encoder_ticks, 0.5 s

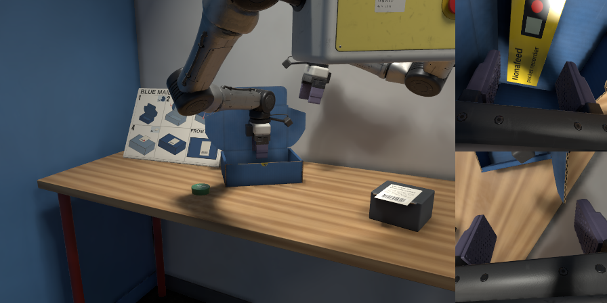R joints 51 18 -52 89 58 -98 -35, 550 -58 259, 1 21 -98, 100 -3 0, 94. L joints 47 22 -70 77 48 -80 -41, 543 113 86, 7 0 -100, -100 4 -7, 67. Torso joints 500. Camera -689 383 437, 96 -12 -27, -14 -99 -2
2628,2253,1456,3062,2707,929,1651,94,2584,2295,1248,2924,2598,1141,1584,67,500

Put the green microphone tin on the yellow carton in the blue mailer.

2628,2254,1456,3062,2707,928,1651,94,2529,2497,1320,3185,2664,1096,1666,84,500
